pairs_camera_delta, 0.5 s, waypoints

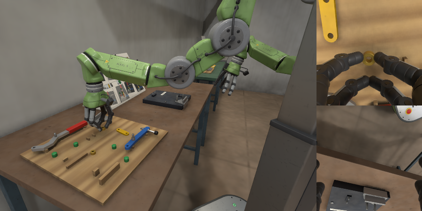R 366 -99 967, -36 86 37, -2 39 -92, 126, tips 18 -74 147, 18 74 147, -18 74 147, -18 -74 147. L -235 81 685, -1 92 39, -60 30 -74, 12, tips 19 13 146, 18 -15 146, -18 -5 146, -18 6 146. Base. Camera 391, 1 -92 -39

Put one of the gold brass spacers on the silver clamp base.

R: position x=+0 y=+0 z=+0 rotation rx=-0.5 ry=+0.8 rz=+0.0 | L: position x=+11 y=-39 z=+1 rotation rx=+0.1 ry=-0.4 rz=-0.6 grip=-12 thumb thumb_x=+0 thumb_y=-9 thumb_z=-3 index index_x=+0 index_y=+13 index_z=-5 middle middle_x=+0 middle_y=+11 middle_z=-5 ring ring_x=+0 ring_y=-11 ring_z=-5 | base forward=+0 left=+0 turn_left=+0.0
